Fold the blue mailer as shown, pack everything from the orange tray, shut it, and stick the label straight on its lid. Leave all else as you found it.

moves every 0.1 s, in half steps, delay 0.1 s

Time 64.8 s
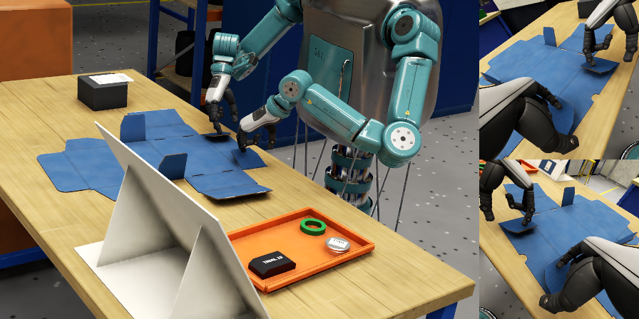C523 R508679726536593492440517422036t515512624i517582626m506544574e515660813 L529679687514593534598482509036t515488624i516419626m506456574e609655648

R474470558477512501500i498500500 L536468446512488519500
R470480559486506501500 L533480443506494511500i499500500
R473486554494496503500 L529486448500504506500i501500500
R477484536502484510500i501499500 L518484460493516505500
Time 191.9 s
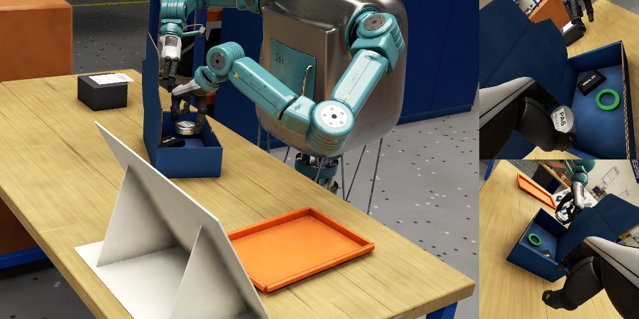C523 R467659734500599487498487401024t515519624i515574625m506544574e480613834 L481661666501600500586500448029t515483624i515423625m506455563e562637620

L483576517500502503500
L497588503
L501584499
L501566499
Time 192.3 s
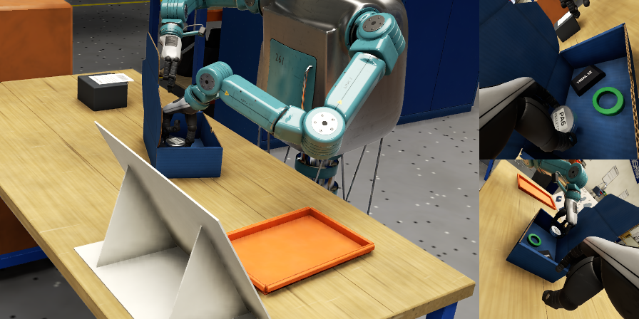C523 R467659734500599487498487401024t515519624i515574625m506544574e480613834 L478676670500600500585500448029t515483624i515423625m506455563e560643625

L501544499
L501528499
L500518500
L500510500
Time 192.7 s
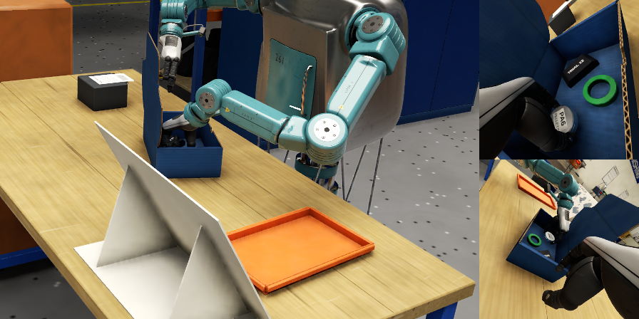C523 R467659734500599487498487401024t515519624i515574625m506544574e480613834 L478685669499600500585501448029t515483624i515423625m506455563e562647627

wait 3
Lt501493499i501507499
L500500500t499500500i500501500
Lt500501500i500499500
Lt500501500i500498500
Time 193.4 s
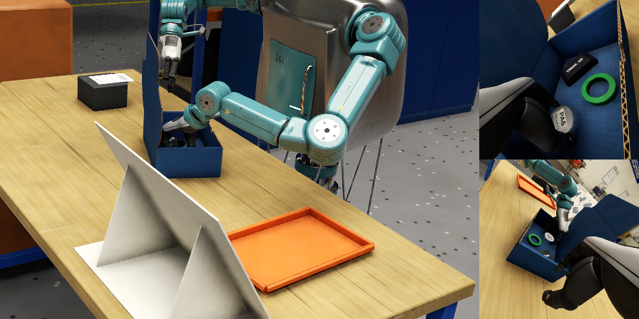C523 R467659734500599487498487401024t515519624i515574625m506544574e480613834 L478686669499600500585501448030t515484624i515422625m506455563e563647627

Lt500502500i500498500
Lt500503500i500498500
Lt500505500i500495500m500501504
Li500496500m500501507
